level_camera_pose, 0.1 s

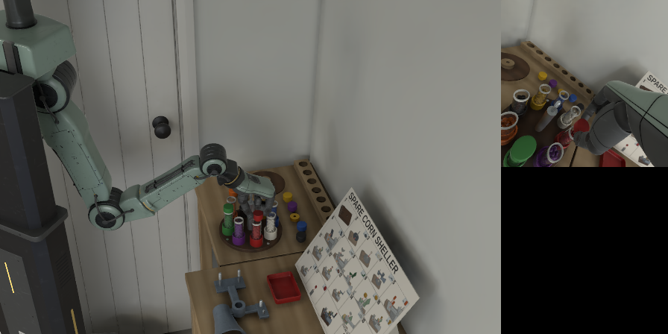R 34 1285 1533, 3 100 1, 96 -4 26, 12, tips 20 35 148, 21 79 150, 8 54 76, -14 52 67. Base. Camera 1415, 1 59 81, 100 -1 0
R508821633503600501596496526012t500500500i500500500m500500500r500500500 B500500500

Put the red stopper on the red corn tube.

R508822633504600501596496526000t501507498i501493498m500499501
